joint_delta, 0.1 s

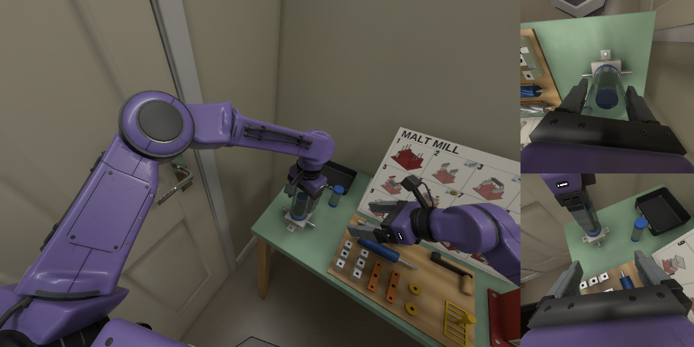R joints 71 74 107 126 77 55 -24, 486 -151 155, 37 60 -71, 85 -53 0, 94. L joints 119 4 48 78 -27 -75 40, 537 13 104, 0 0 -100, 54 84 0, 67. Torso joints 727. Base. Camera 128 23 624, 67 20 -72, 28 -96 0

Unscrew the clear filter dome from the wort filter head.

L458533564500436454225500 B500500500
